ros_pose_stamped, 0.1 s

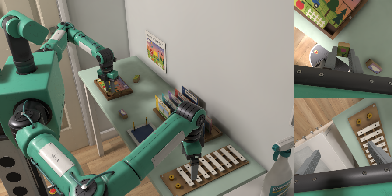R 601 -399 221, 0 0 -100, 0 100 0, 110. L 352 346 89, 0 0 -100, 77 -64 0, 26. Base. Camera 393 -1112 1004, 9 82 -57, 99 -15 -6
right_pose: {position: {x: 0.6006, y: -0.3994, z: 0.2205}, orientation: {x: 0.000, y: -1.000, z: 0.000, w: 0.001}}
right_gripper: {position: 0.1100}
left_pose: {position: {x: 0.3525, y: 0.3456, z: 0.0887}, orientation: {x: -0.905, y: -0.425, z: -0.002, w: 0.001}}
left_gripper: {position: 0.0263}
base: {forward: 0.0000, left: 0.0000, turn_left: 0.000}

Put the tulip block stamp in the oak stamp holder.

right_pose: {position: {x: 0.6007, y: -0.3995, z: 0.2205}, orientation: {x: 0.000, y: -1.000, z: 0.000, w: 0.001}}
left_pose: {position: {x: 0.3442, y: 0.3813, z: 0.0850}, orientation: {x: -0.971, y: -0.241, z: -0.007, w: 0.001}}
left_gripper: {position: 0.0165}
base: {forward: 0.0000, left: 0.0001, turn_left: 0.000}
